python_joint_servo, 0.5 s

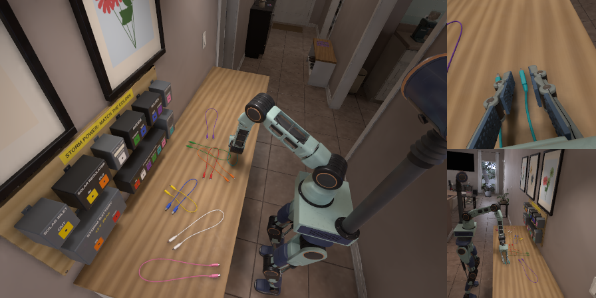R joints 18 61 -11 107 -117 44 -7, 451 -440 21, 13 -84 -52, -99 -15 1, 28. Torso joints 442. Base. Camera 335 625 992, 13 -69 -71, -97 -25 7
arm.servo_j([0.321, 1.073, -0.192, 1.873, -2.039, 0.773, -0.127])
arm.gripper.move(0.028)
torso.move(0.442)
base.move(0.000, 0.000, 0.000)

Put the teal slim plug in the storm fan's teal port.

arm.servo_j([0.322, 1.077, -0.192, 1.868, -2.030, 0.763, -0.140])
arm.gripper.move(0.000)
